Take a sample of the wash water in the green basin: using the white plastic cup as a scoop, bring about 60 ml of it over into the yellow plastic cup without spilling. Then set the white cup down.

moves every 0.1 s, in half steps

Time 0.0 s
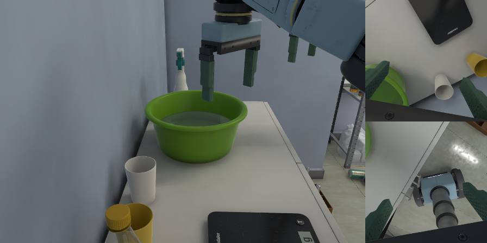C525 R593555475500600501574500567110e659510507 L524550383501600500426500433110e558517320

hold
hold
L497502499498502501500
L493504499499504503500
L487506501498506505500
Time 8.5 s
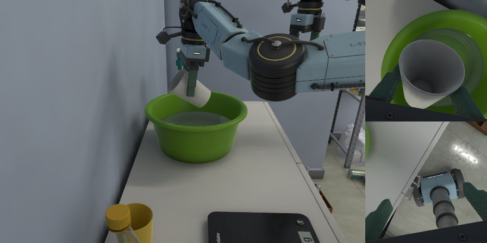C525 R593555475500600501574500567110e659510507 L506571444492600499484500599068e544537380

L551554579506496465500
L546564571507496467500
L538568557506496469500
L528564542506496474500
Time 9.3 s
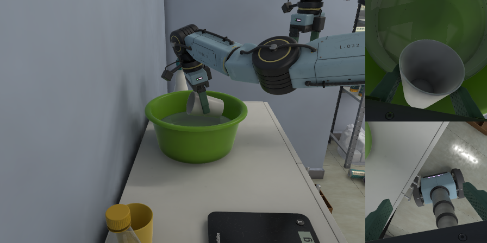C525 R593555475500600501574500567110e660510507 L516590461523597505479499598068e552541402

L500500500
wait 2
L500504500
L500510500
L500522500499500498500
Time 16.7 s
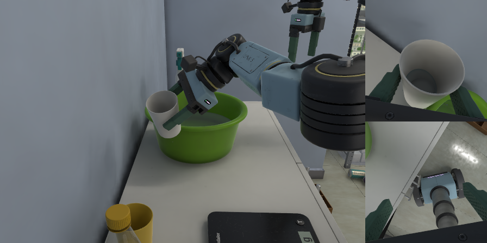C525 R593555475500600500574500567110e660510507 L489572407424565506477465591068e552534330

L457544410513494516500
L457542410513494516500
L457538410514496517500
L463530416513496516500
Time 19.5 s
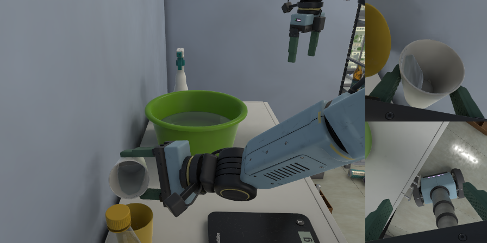C525 R593555475500600501574500567110e659510507 L474584367409521536488404526068e564521312

L502492495524500503500
L502492495524500503500
L501494493525500504500
L501494490527500503500
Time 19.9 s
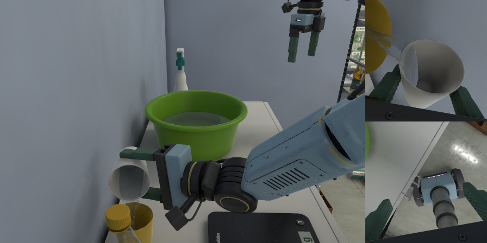C525 R593555475500600501574500567110e659510507 L474582365409512539490401508068e564522312

L501492490527500503500
L501492493523498504500
L501494493517498502500
L500498496510500501500
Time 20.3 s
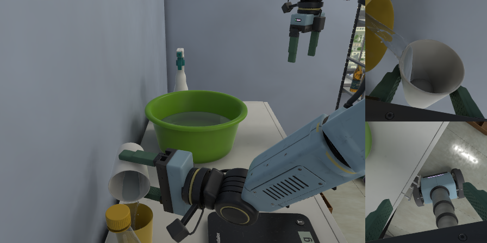C525 R593555475500600501574500567110e659510507 L474581364408503540492401491068e563523313

hold
hold
hold
hold
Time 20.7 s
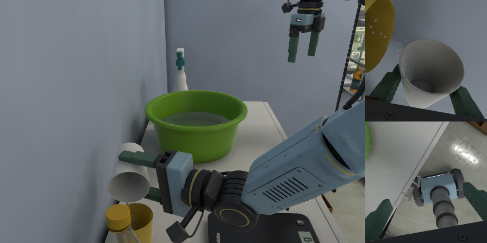C525 R593555475500600501574500567110e659510507 L474581363409502540493401489068e563523313

L500500500502500499500
hold
hold
hold
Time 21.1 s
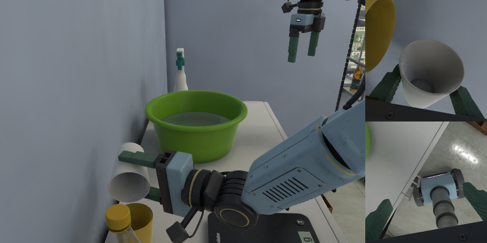C525 R593555475500600501574500567110e659510507 L474581363409502540492401489068e563523313

hold
hold
hold
hold
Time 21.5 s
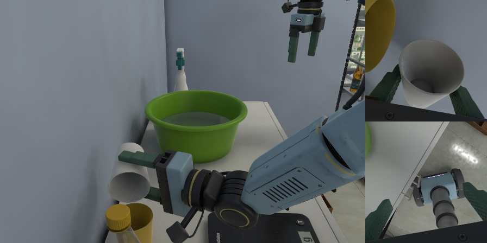C525 R593555475500600501574500567110e659510507 L474581363409502540492401489068e563523313

hold
hold
L501502502496500500500
L500502504490500499500
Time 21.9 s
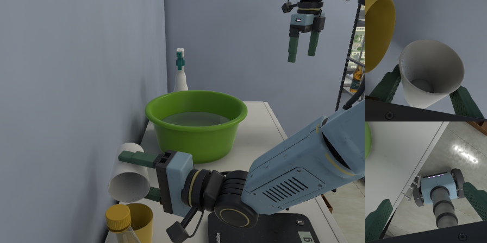C525 R593555475500600501574500567110e659510507 L474581364409503540493401490068e563523313

L499504507483500498500
L499506507476500497500
L499508510469500497500
L500510512463500495500e505496493
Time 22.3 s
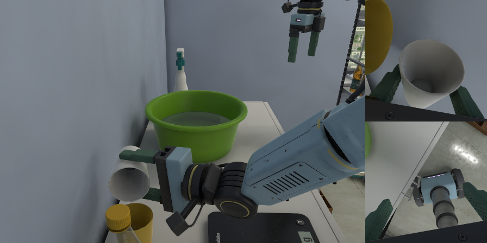C525 R593555475500600501574500567110e659510507 L474583365409512539490401507068e564522312

L501510513460502494500
L500510516461502496500
L499510523461502496500
L499510528461504496500
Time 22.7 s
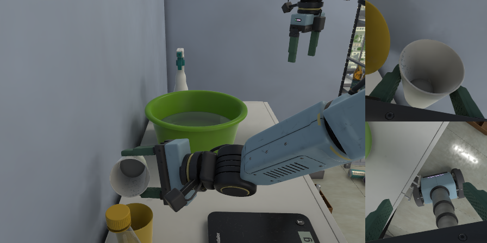C525 R593555475500600501574500567110e659510507 L474585369410526534487407536068e564522312

L501510531461506496500
L502512533461506496500
L501514534462506498500
L500514532462506498500
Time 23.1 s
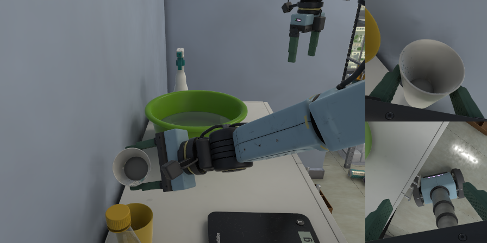C525 R593555475500600501574500567110e659510507 L474588376412537529487422561068e562524314

L500514532461506499500
L501516531461506499500
L500516530461506499500
L500518530461506499500
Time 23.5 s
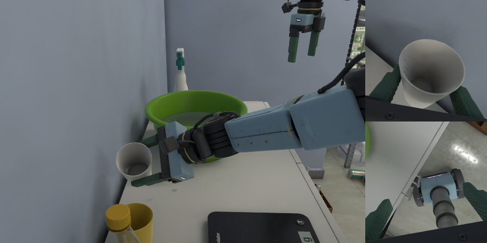C525 R593555475500600501574500567110e659510507 L474591382414546520488443581068e558529319

L499520530462504501500
L499522528462504501500
L500522525462506501500
L499524523462506501500e482520537
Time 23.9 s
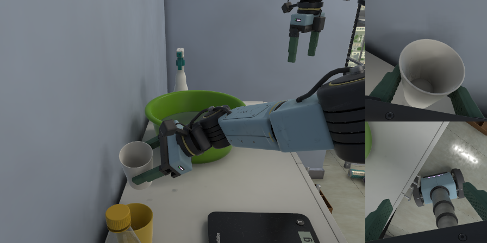C525 R593555475500600501574500567110e659510507 L474596388414551510492468594068e555536326

L500528521462506501500e482524542
L500530521464506501500
L502538512470504500500
L500536509476502502500
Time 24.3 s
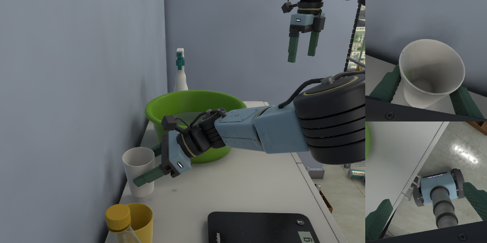C525 R593555475500600501574500567110e659510507 L473603392414552499495493600068e552542334

L499534507485502502500
L500528504
L500518500498500501500
L500508500
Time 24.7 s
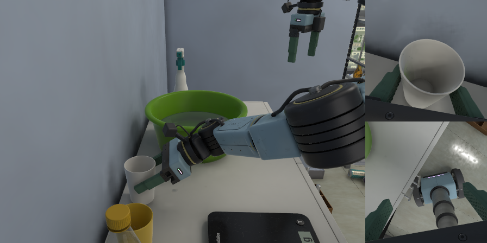C525 R593555475500600501574500567110e660510507 L473608393414551496496501600068e551545338

hold
hold
hold
hold
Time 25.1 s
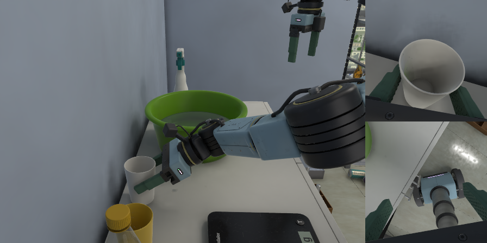C525 R593555475500600501574500567110e660510507 L473608393414550496496501600068e551546338

hold
hold
hold
hold
